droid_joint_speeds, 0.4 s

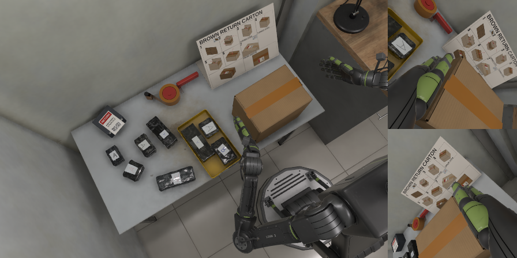R joints 37 64 -31 133 57 -55 133, 466 -145 368, 33 92 -23, 76 -40 -52, 30, tips 55 104 74, 27 144 97, 5 153 102, -17 145 98, -40 121 88. L joints 8 46 -6 131 53 -61 113, 460 166 293, 34 -91 -23, -74 -41 53, 30, tips 56 -104 75, 26 -143 97, 4 -153 102, -18 -145 97, -40 -122 86. Torso joints 456. Base. Camera 225 518 1482, 28 -9 -96, -50 -87 -6

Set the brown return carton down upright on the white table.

[-0.63, -0.11, -0.16, -0.19, -0.64, 0.53, -0.05, 0.69, 0.000, 0.000, 0.000, 0.000, 0.000, 0.000, 0.000, 0.000, 0.000, 0.000, 0.000, 0.000, 0.000, 0.000, 0.000, -0.25, -0.07, -0.04, -0.15, -0.09, 0.28, -0.22, 0.69, 0.000, 0.000, 0.000, 0.000, 0.000, 0.000, 0.000, 0.000, 0.000, 0.000, 0.000, 0.000, 0.000, 0.000, 0.000, 0.001, 0.000, 0.000, 0.000]
